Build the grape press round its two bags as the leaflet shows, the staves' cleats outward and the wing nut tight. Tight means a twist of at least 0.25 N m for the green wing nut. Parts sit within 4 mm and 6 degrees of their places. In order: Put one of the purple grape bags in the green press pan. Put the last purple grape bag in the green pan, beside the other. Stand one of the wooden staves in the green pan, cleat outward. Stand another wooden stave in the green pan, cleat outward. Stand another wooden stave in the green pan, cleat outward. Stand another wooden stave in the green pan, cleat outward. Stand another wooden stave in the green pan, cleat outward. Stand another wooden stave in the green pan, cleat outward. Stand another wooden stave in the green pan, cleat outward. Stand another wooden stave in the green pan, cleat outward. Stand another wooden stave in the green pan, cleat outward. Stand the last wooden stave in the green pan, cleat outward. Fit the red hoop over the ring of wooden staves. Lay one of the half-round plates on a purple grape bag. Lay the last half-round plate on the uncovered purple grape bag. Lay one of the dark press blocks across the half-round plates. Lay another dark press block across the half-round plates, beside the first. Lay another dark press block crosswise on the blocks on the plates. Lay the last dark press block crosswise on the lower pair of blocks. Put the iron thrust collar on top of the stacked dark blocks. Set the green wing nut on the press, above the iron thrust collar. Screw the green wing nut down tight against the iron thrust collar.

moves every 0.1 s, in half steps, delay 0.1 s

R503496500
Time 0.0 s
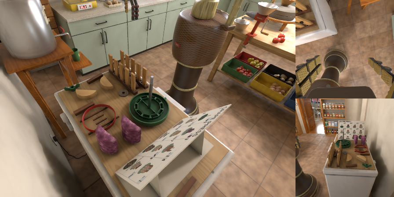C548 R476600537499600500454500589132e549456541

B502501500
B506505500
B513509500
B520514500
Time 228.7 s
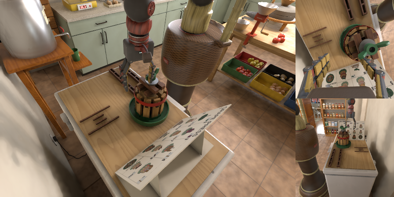C548 R495602366500600501590500543092e541467435

R489496550499462501500
R515496555499460501500
R539496552500460500500
R561498540500460500500
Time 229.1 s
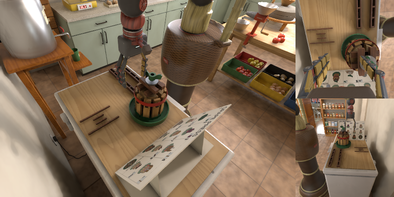C548 R492602374499600499575501566092e540465440

R573498522501460501500
R582498497501460501500
R580498476501462499500
R569498455501462499500
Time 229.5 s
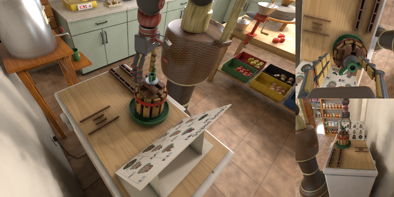C548 R506602378499600499554501584091e548461443

R555498442501462499500
R533498432500462497500
R510498433499462499500
R487498441499462499500
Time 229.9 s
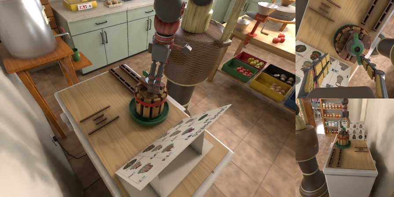C548 R517602367499600501529500596092e551463437

R470496456499462499500
R457496479499462499500
R452496504497460500500
R459496530497460500500
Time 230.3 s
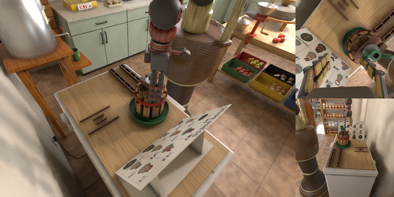C548 R512603357500600501502499600092e548467431

R471496549497460500500
R490496567500462500500
R510496575500462500500
R535498574500462500500
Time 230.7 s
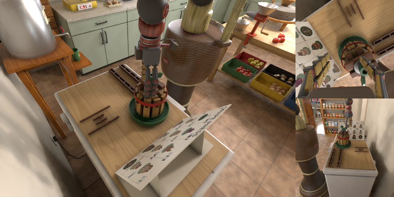C548 R505603365500600499474501597091e546465436

R555498565500460500500
R572498548501460501500
R580498531501460501500
R579498506503462500500
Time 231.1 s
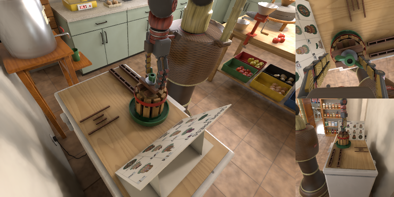C548 R515603378499600499448501586091e552460444

R575498488501462499500
R558498467501462499500
R539498455500462497500
R511498450500462497500
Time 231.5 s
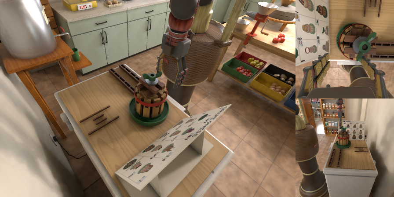C548 R530603375499600499427499568092e558459444

R488498454499462499500
R466496469500462500500
R451496488500460500500
R444496513499460499500
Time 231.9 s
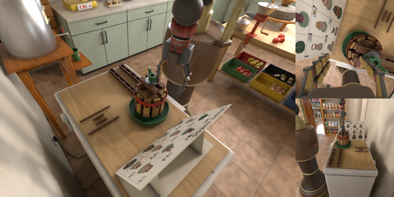C548 R529604366499600500411499546092e556462437

R442498536497460500500
R451496558499462501500
R466496575499462501500
R487496584500460500500
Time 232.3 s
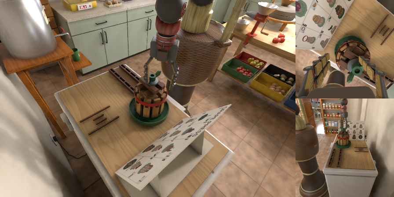C548 R517604371500600499402500520091e552461440

R507498586501460501500
R528498581501462501500
R546498568501462501500
R560498547501462501500
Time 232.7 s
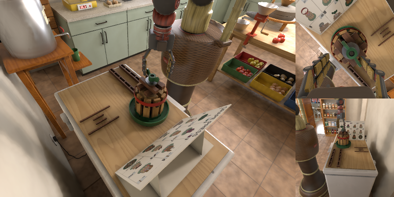C548 R517604387500600499400500492092e554457450

R565498525501460501500
R558498499501460499500
R545498479501462499500
R523498461501462499500
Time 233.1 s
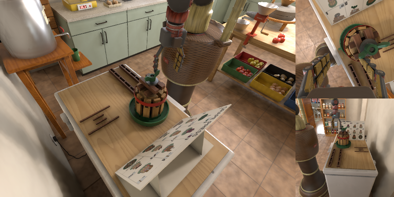C548 R529604393499600499406498465092e560454454

R503498453501460499500
R477496454500460497500
R456498462499462499500
R436498478499462499500
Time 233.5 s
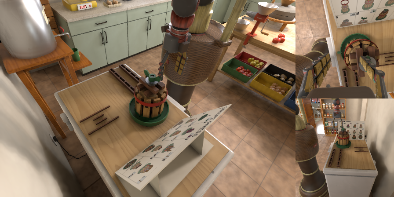C548 R531604384500600500420500441091e559457448

R426498494500462500500
R432496511499466501500
R448496520499466501500
R472496518499442501500
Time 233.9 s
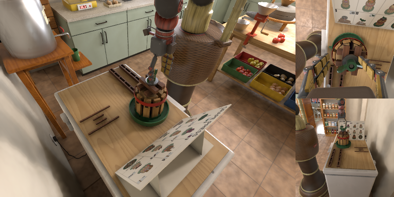C548 R516604382500600499440500420091e551459446

R490496510499412501500
R502496504499392501500
R503498503501388501500
R501498501501388501500
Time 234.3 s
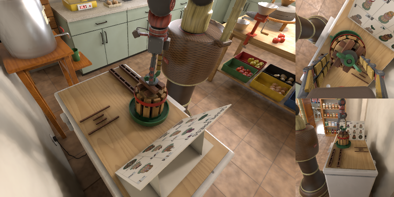C548 R513604383500600499487499401092e551459446

R500498500500394500460
R494496492499430499460
R487496485500472500460
R488498486
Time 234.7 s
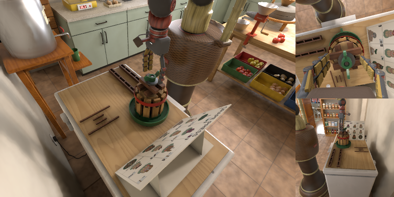C548 R513604382500600500553500415092e550460445

hold
R501496501499500501460
hold
hold
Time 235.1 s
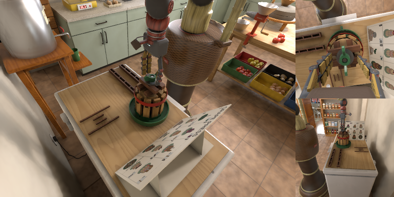C548 R511605380500600500555500416072e549460444

hold
hold
hold
hold
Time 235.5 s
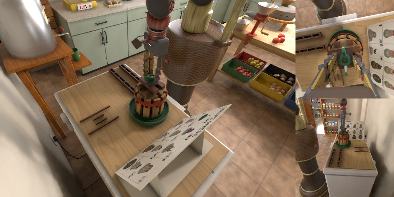C548 R511604380500600500555500416048e549460444

hold
R502496504500494500500
R502496504500488500467
hold
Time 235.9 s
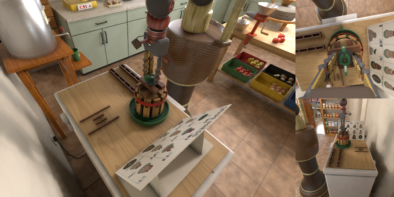C548 R511604380500600500557500418048e549460444

hold
hold
hold
hold
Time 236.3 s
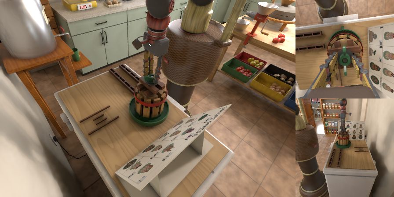C548 R511604380500600500559500419039e549460444

hold
hold
hold
hold
